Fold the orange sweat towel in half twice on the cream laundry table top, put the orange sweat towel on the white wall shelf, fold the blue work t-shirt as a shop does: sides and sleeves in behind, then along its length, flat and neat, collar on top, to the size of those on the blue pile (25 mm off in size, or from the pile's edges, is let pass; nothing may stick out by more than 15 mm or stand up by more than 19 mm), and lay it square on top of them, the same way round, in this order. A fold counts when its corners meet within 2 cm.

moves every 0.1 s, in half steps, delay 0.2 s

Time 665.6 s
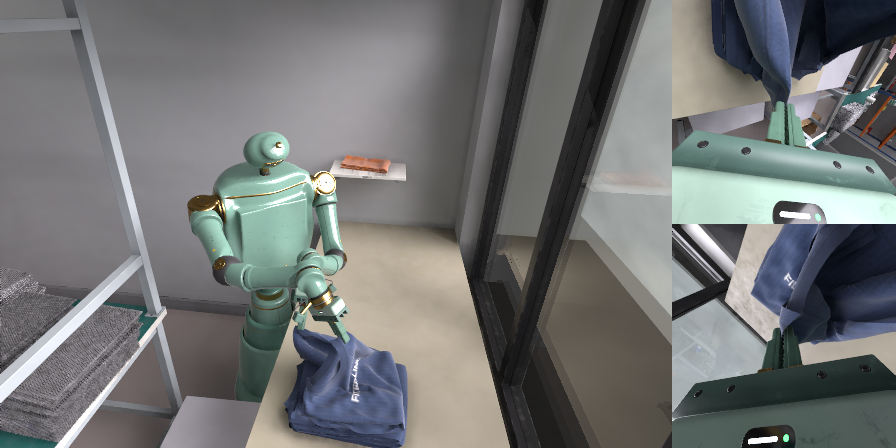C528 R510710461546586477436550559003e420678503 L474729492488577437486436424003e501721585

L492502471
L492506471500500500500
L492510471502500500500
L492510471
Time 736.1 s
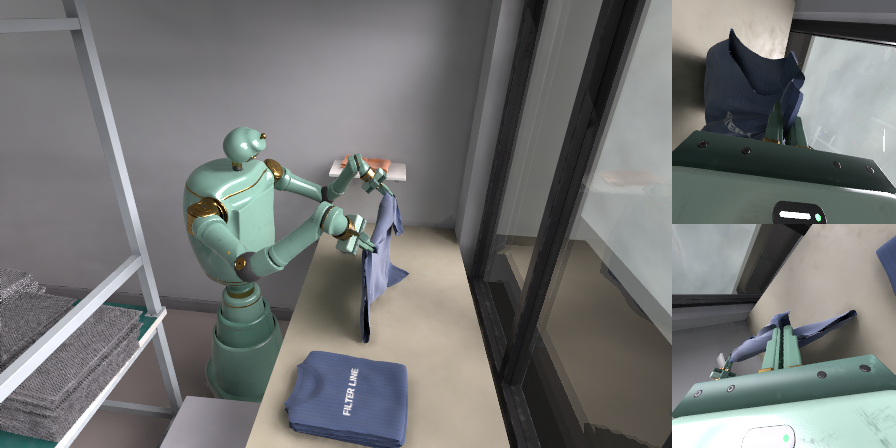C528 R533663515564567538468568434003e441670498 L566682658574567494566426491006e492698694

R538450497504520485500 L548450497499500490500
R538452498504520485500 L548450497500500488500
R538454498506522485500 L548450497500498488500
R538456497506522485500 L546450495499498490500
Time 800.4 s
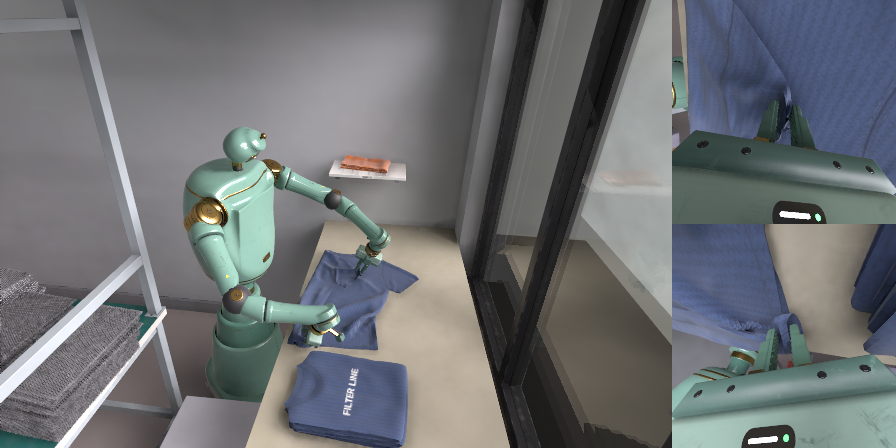C528 R476767521464585539488537408018e425704501 L529767632462591519591540488018e499692667

R510474488 L521472493498500498505
R512468486497504492500 L513466490495500493500
R512462486496510484500 L503462490490498487500
R508460487493514481500 L492458489488496484500
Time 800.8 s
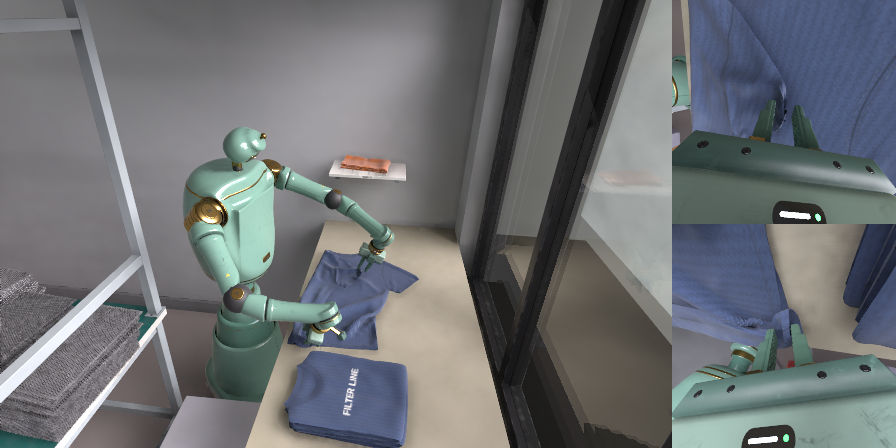C528 R478763519465585539487537408021e425702500 L533762630463591518591539487025e501689666

R508460489493516479500 L484456486485496482497
R509462493491516479500 L481458483483496482500
R509466495491514479496 L481462481482496484495
R510468497491514479500 L478464477482496486500
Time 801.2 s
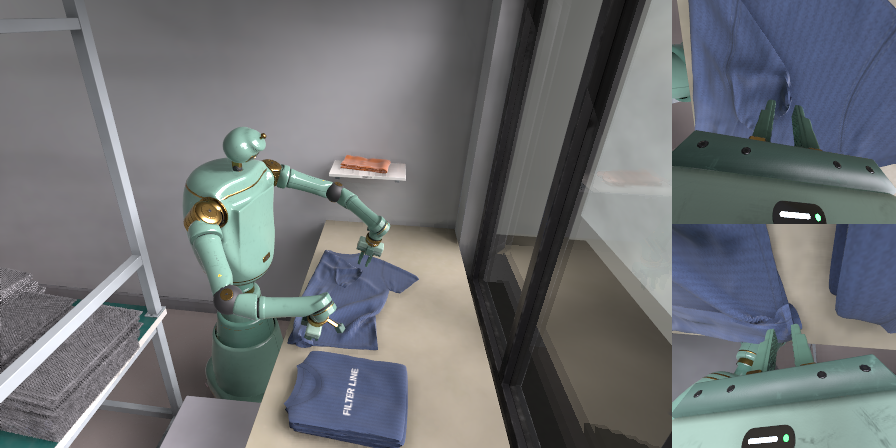C528 R480754516483591537483534408021e417699493 L531753627475597508596526486022e501685681

R508470499489516481497 L476466473482498486497
R506470501489516483500 L473468470480498487500
R507472503491514483500 L471470468480498487497
R507476503492512485500 L473474468482498488500
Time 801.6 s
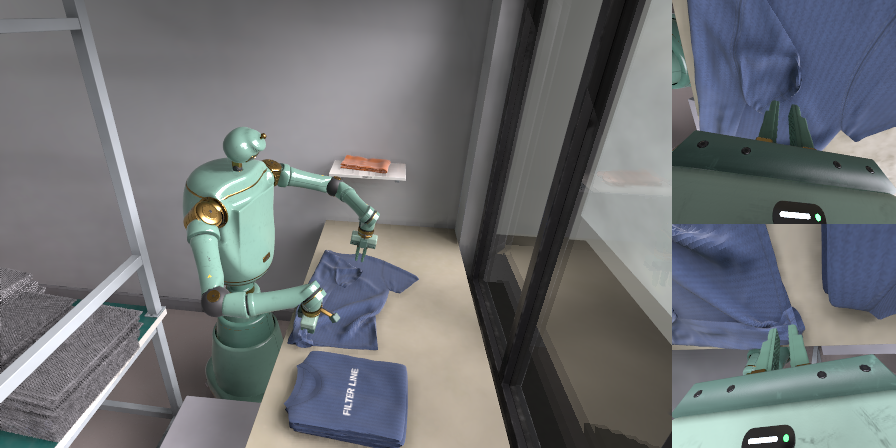C528 R482748516500595530477530407014e410698490 L527746622487599495598512486016e500684690

R505480503492512487497 L475478469486498490500
R503486504494508489500 L480484475489500492500
R503492504495506493500 L485490482491500495500
hold
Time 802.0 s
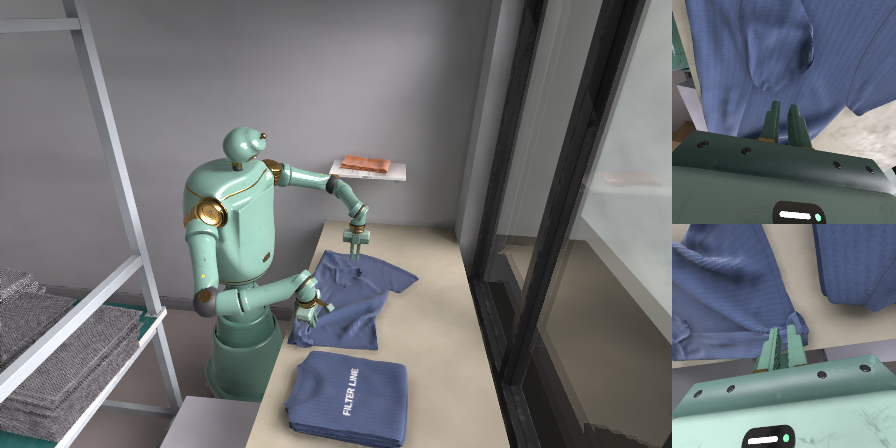C528 R484743516513596524472527408011e406697488 L521740615496598482599502486013e499684693

R500498502 L498498498498500500503
L500498500500500500500
L498498500500500500496
hold
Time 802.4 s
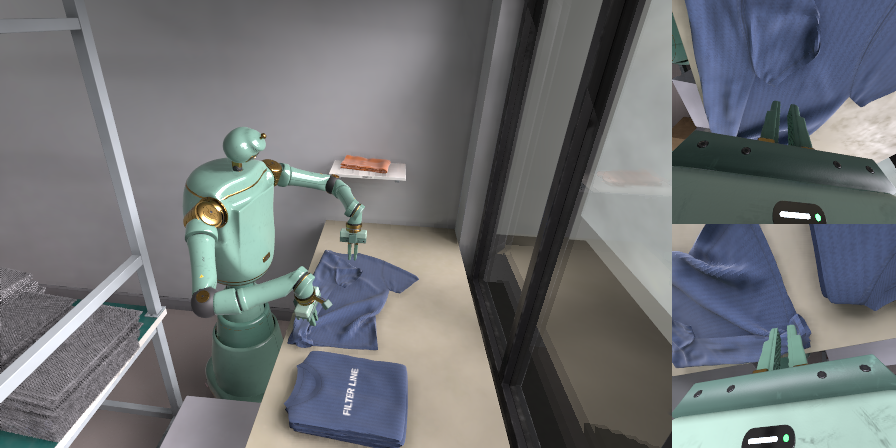C528 R484742517516596522470526408011e405697488 L520740613497598479599500486016e498684694

hold
L500500500
hold
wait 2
L500498498 B500500501
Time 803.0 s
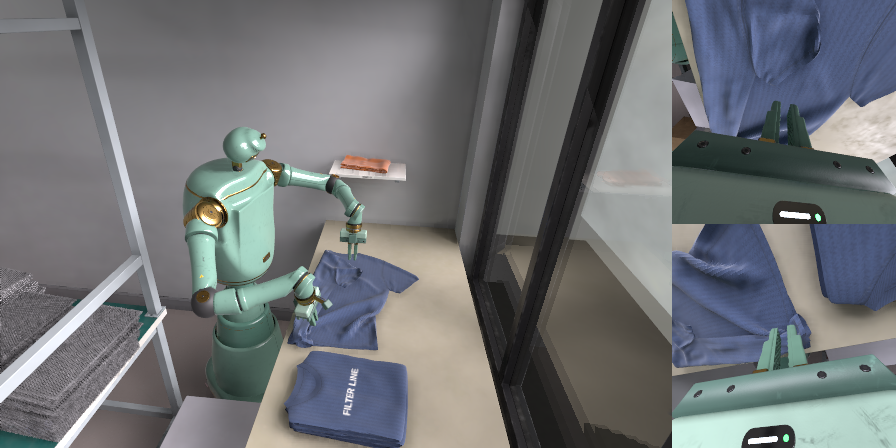C528 R484742517516596522471526408011e405697488 L520740613497598479599500486012e498684694

L499498494500502500500 B500500503
L501500490 B499500505
L502500488500502500500 B499500507
L500498484500504498500 B499500509
L501498480500506500500 B499500511
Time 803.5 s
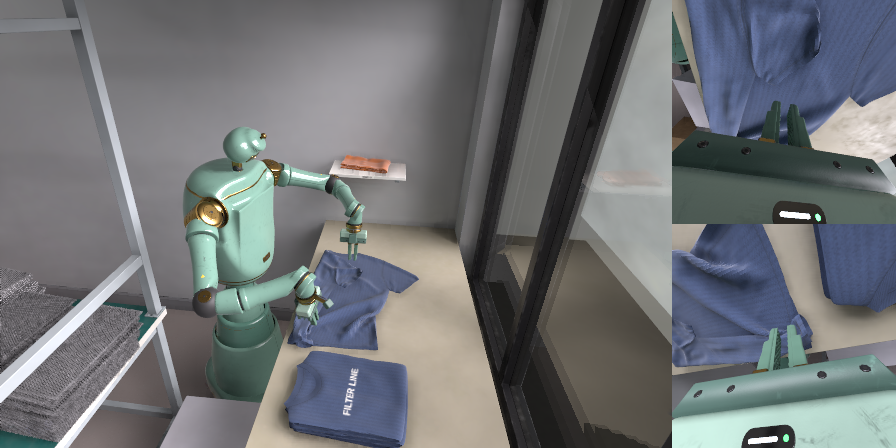C528 R485742518515596522472526408011e407697488 L520740613497598480599500487012e498684693

L502500475500506500500 B498500513
L502500471500506500500 B498500515
L500500472500506500500 B498500517
L501498467500506500500 B498500518
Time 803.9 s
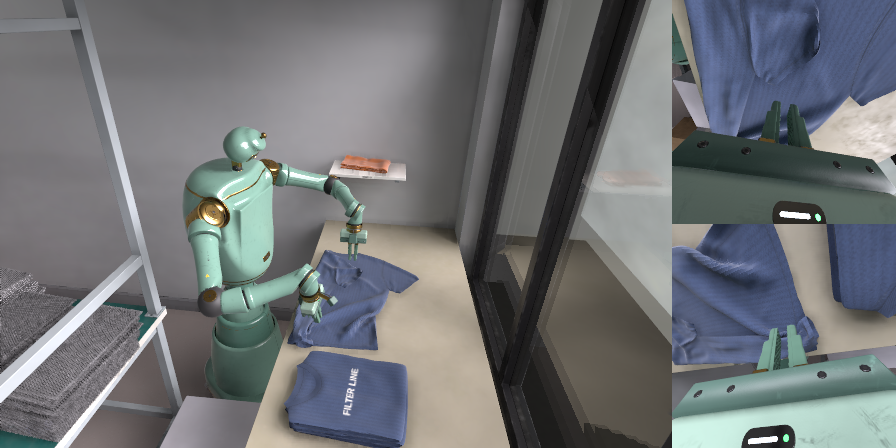C528 R488742522515596523475526407011e411697489 L520740613497598480599500486012e496685692

L503498465500508498500 B498500519
L503498463500508498500 B497500520
L502500461500508500500 B497500521
L502498457500508500500 B497500522
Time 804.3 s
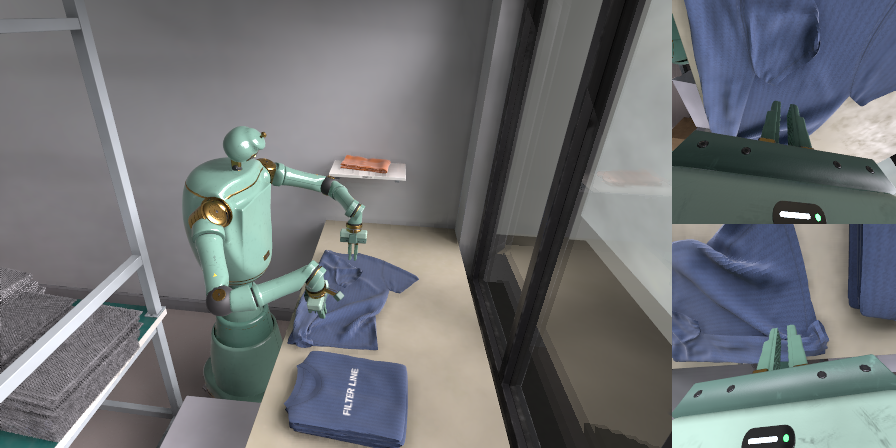C528 R493742528513596523481526405011e418697490 L520740613497598480599500486012e492685691

L504498457500510498500 B497500523
L504500457500510498500 B497500524
L502500457500510500500 B497500524
L502498455500508500500 B497500524
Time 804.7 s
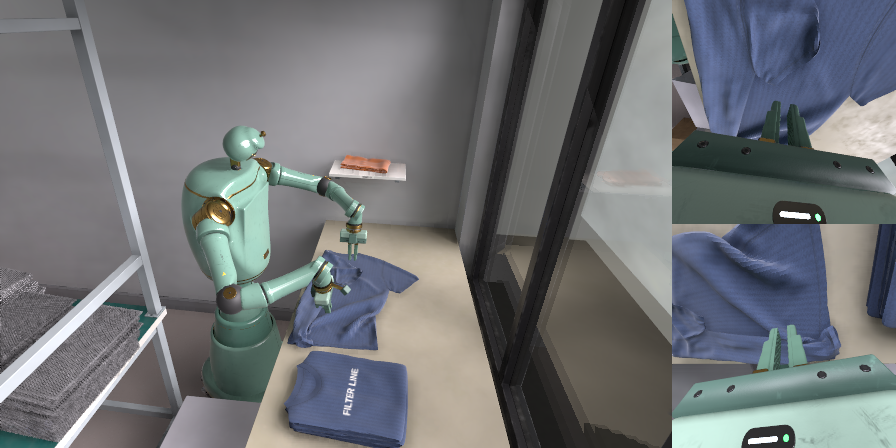C528 R498742536511596524488526404011e425697493 L520740613497598480599500486012e488685688

L502498455500508498500 B497500524
L504498457500510498500 B497500524
L504498459498510500500 B497500523
L502498459498508500500 B497500523
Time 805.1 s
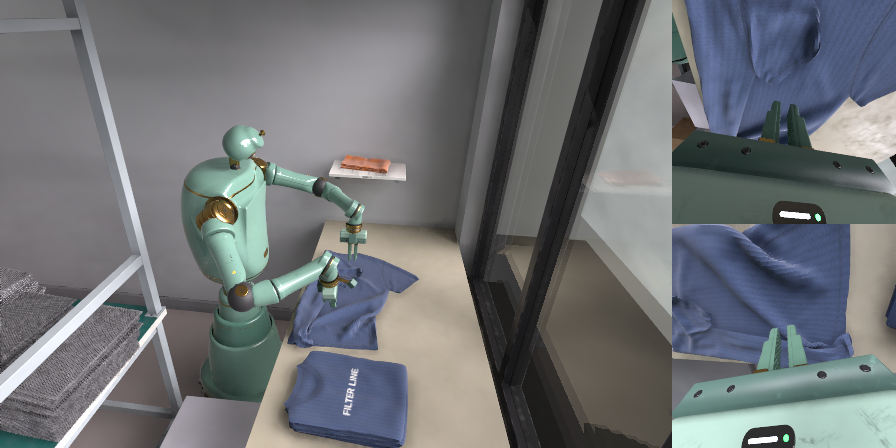C528 R502742543510596525494526403011e433697496 L520740613497598480599500486012e483685685

L502498459500508498500 B498500522
L502498461500508498500 B498500521
L503500463500508500500 B497500520
L501500467500508500500 B497500518
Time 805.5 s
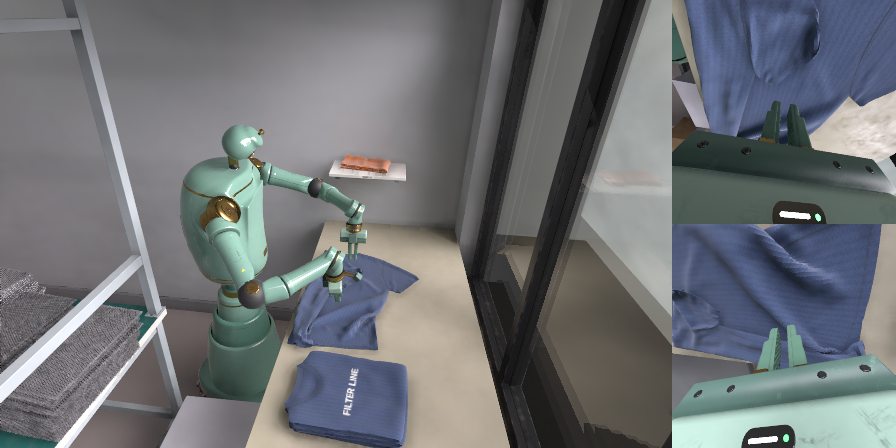C528 R506742551508596526501526403011e440697499 L520740613497598480599500486012e478685683

L500498470500506498500 B498500517
L502498471500506498500 B499500515
L502500475500506500500 B499500513
L501500480500504500500 B498500512
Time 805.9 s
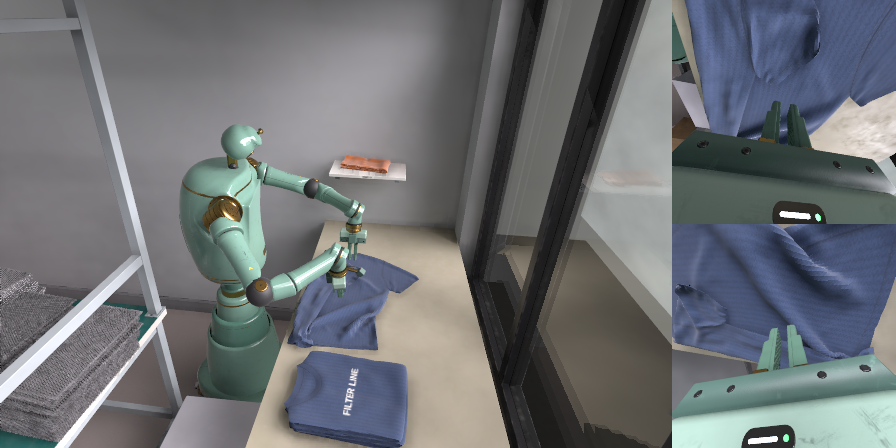C528 R508742557507596526506526404011e445697502 L520740613498598480599500486012e475684680

R498498500 L500498484 B498500510
L500498486500502500500 B499500508
L503500490500502500500 B500500506
L501500494 B500500504
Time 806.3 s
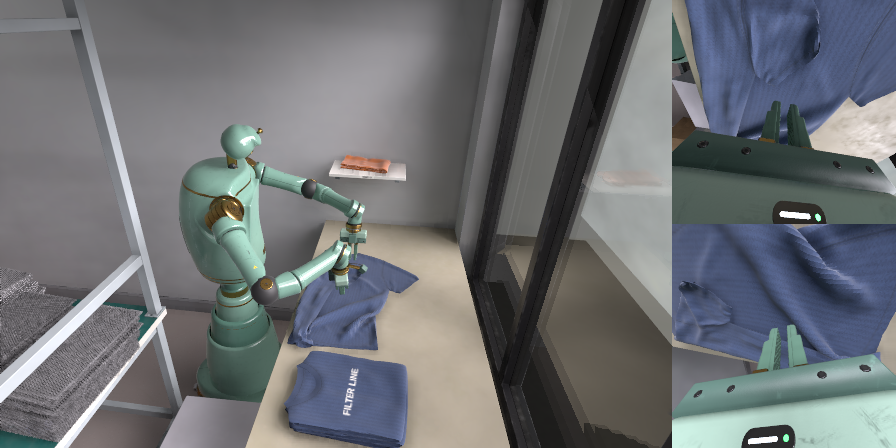C528 R509742561506596526509526404011e448697504 L520740613497598480599500487012e472684677

L500498498
hold
hold
hold
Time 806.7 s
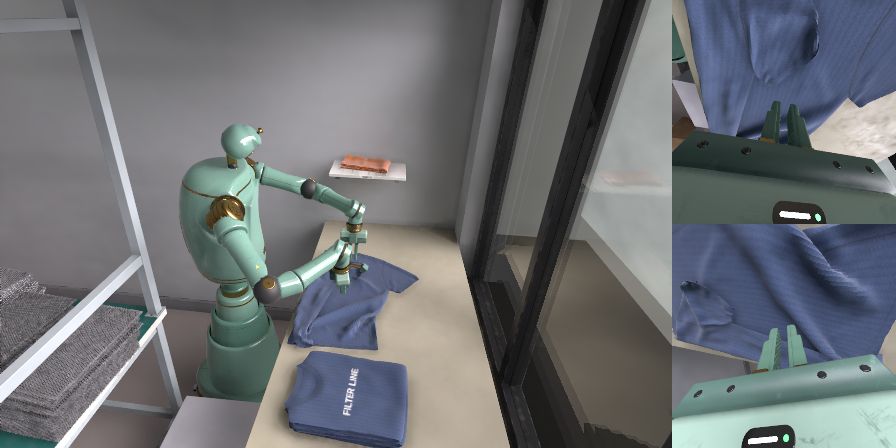C528 R509742562506596526510526404011e449697504 L520740613497598480599500487012e472684677

L495502509502500500500
L491504522506500499506
L487508534508500499500
L484512543510500499505
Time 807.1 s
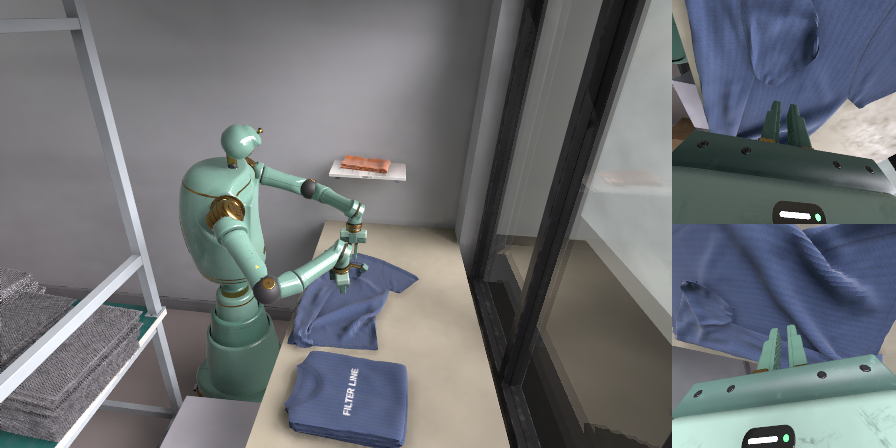C528 R509742562506596526510526404011e449697504 L520740615498598482599500487018e472684679

L481514551514500500500
L478516560516500500506
L477516564516500498500
L477516564516500498505
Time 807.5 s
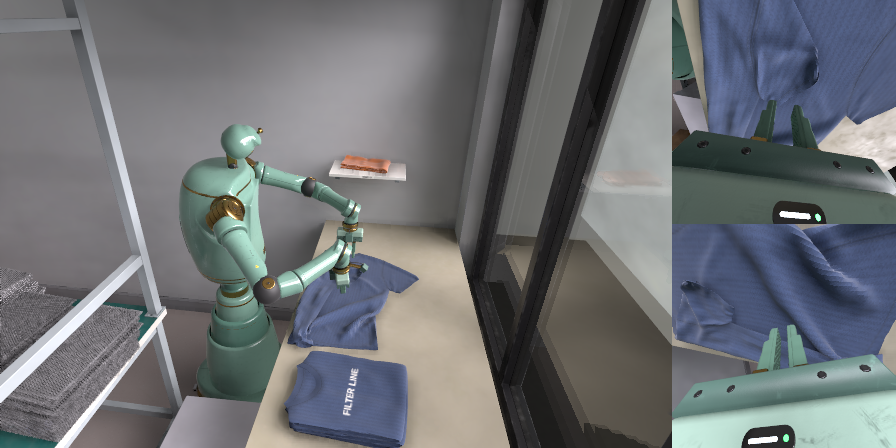C528 R509742562506596526510526404011e449697504 L516743626499600491599500487029e471685688

L477516562516500500500
L476518560514500500505
L478518560510500501500
L478518560504500501506
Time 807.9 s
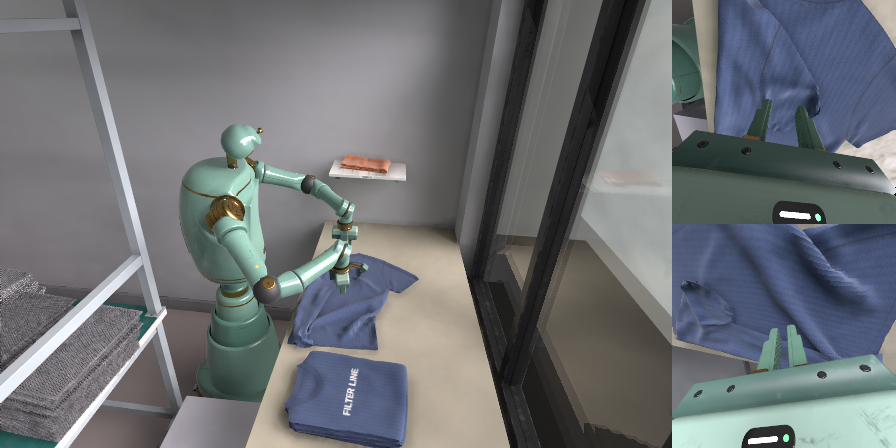C528 R509742562506596526510526404011e449697504 L511747640501600502599499487039e469686698

L476516560502500500500
L476518558502500500505
L476518558
L478518556504500501504
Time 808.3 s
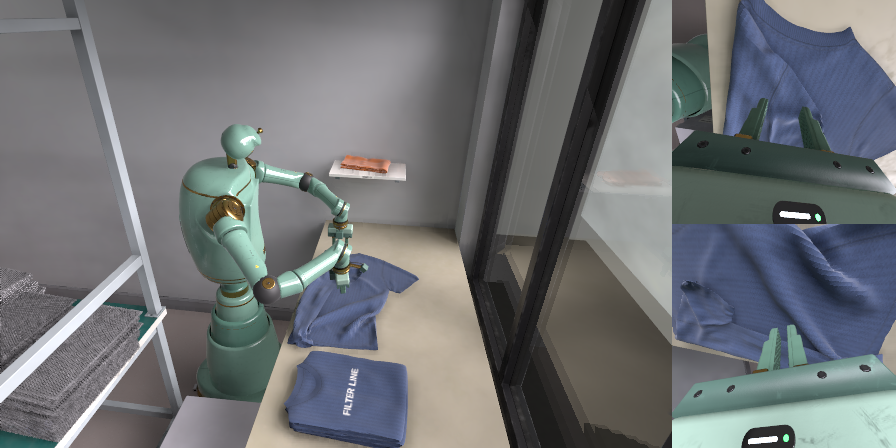C528 R509742562506596526510526404011e449697504 L506751653501600504599499487050e464687709

L479516552
L482516545
L487512534
L491506523502500500500
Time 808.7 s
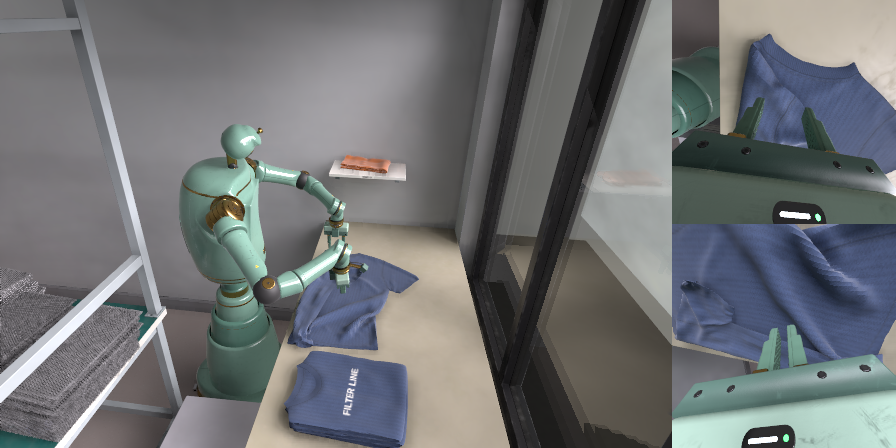C528 R509742562506596526510526404011e449697504 L502755664501600506599500487054e459689718

L496502511
hold
L498500500
hold
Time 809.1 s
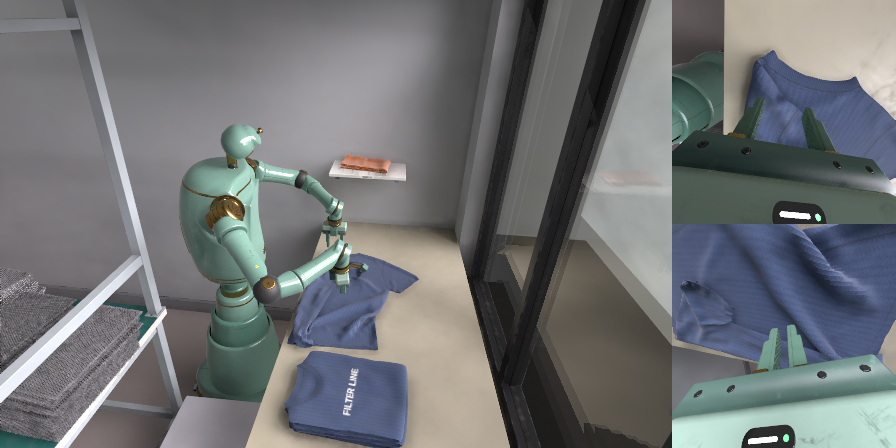C528 R509742562506596526510526404011e449697504 L501756667501600507599500487054e457689721

hold
L500502500
L500508500498498500500
L500512502
L500516502498496502497
L498520502496496503497
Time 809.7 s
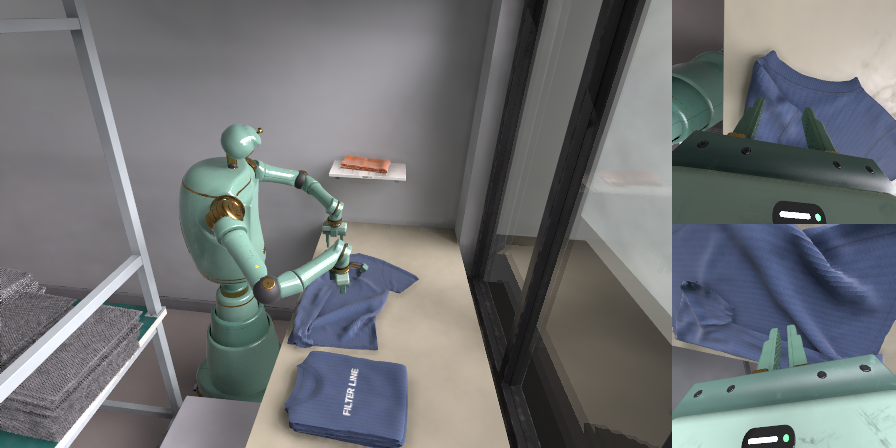C528 R509742562506596526510526404011e449697504 L501758667501600506599500488054e457690721

L498522502496496503500
L500522502496496503500
L500522500496496501500
L498524500496496501500
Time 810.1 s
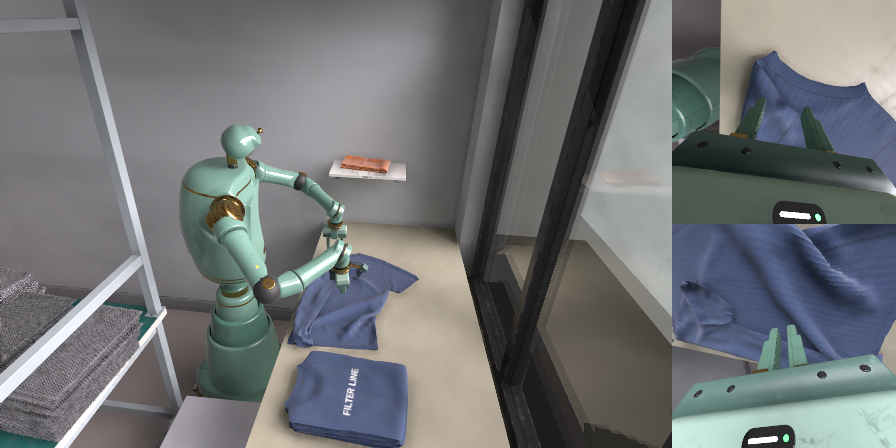C528 R509742562506596526510526404011e449697504 L501762668498600504600502491051e456692720

L498524502496496503496
L500522502498496502500
L500518500498496502500
L500512502498496500500
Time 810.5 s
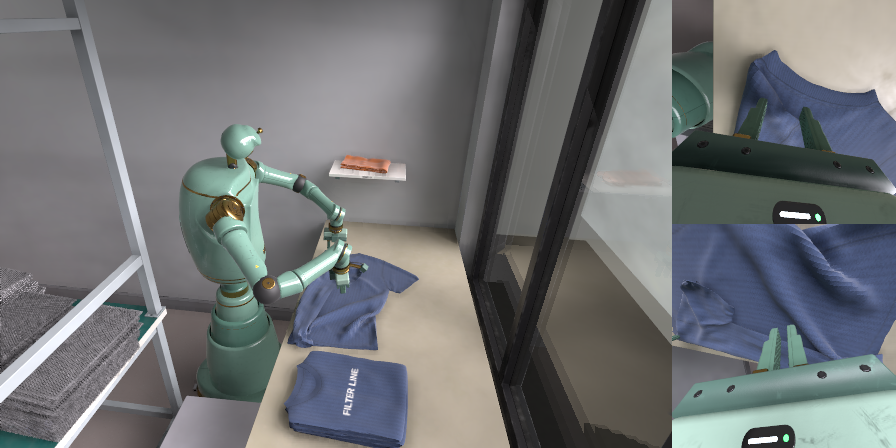C528 R509742562506596526510526404011e449697504 L501767668496600501600504494047e455695719

L500508502498498500500
hold
hold
hold
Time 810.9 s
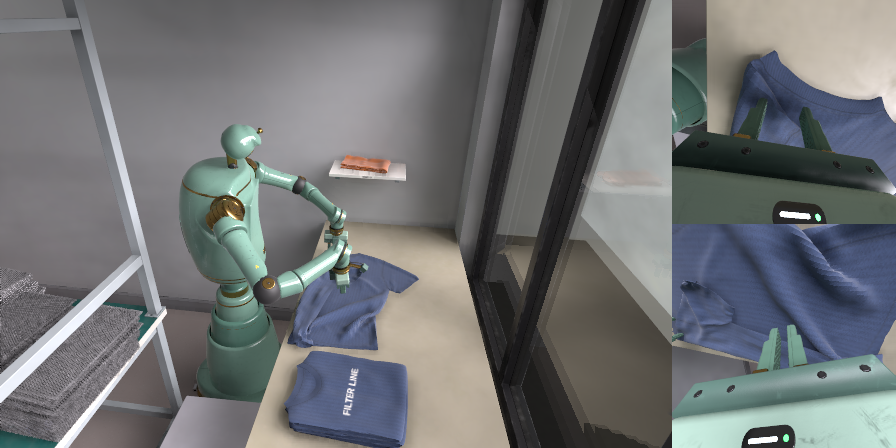C528 R509742562506596526510526404011e449697504 L501770668496600500600504496047e455696719

L498500500
hold
L496500501
hold
L498500500
hold
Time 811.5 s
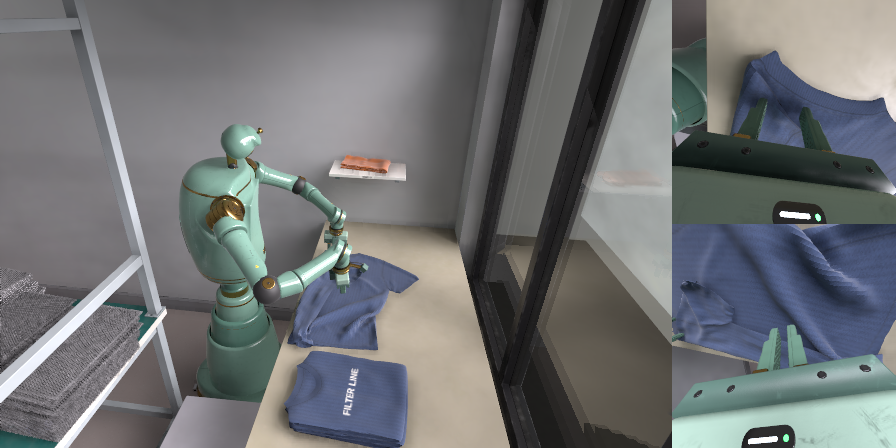C528 R509742562506596526510526404011e449697504 L501770668496600500600504496047e455696719

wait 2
L500502500
L500504500
L498504500
L498504500
L500504502
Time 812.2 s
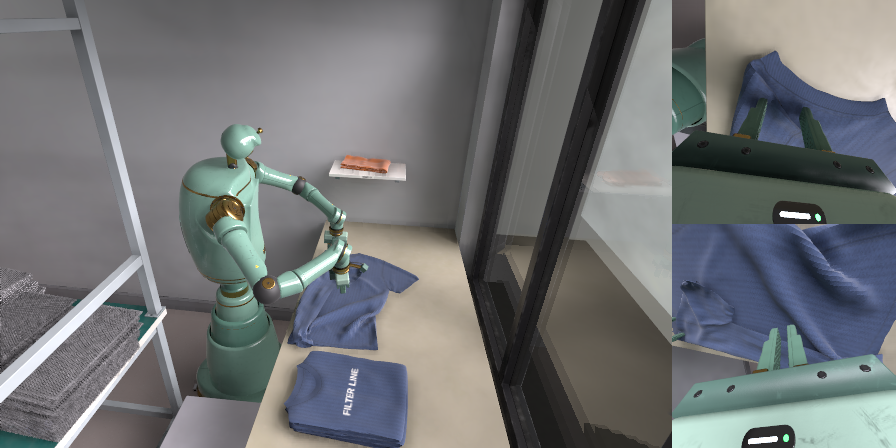C528 R509742562506596526510526404011e449697504 L501771668496600500600504496047e455697719

L500504500
L500504500
L498504500
L498504500
